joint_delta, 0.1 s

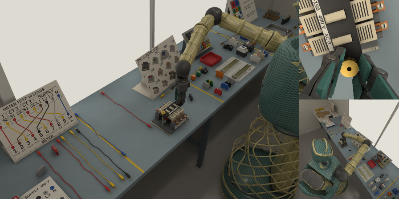R joints 105 10 74 99 -78 -75 -128, 654 182 137, 1 1 -100, 54 -84 0, 24. Torso joints 632. Base. Camera 400 1469 1298, 25 -70 -67, -94 -33 0

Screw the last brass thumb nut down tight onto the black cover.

R504497495496509502546496 B500500500
